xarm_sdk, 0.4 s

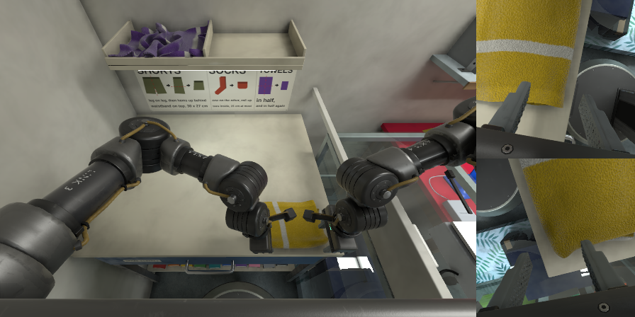R 310 -259 219, 6 0 -100, 100 -2 6, 58. L 311 -91 220, 7 -34 -94, -100 2 -8, 58. Base. Head 0 52. Camera 126 0 831, 62 0 -78, 0 -100 0
right.set_servo_cartesian([310.0, -259.3, 218.9, 176.7, 0.1, 88.9])
right.set_gripper_position(449)
left.set_servo_cartesian([310.7, -90.9, 220.3, -175.2, -19.8, -92.9])
left.set_gripper_position(447)
base.move(0.0, 0.0, 0.0)
head.move(0.0, 51.6)

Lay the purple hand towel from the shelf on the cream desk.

right.set_servo_cartesian([323.8, -256.2, 246.2, 181.9, 0.2, 88.7])
left.set_servo_cartesian([322.2, -82.7, 247.8, -179.8, -19.9, -91.3])
head.move(0.0, 51.5)
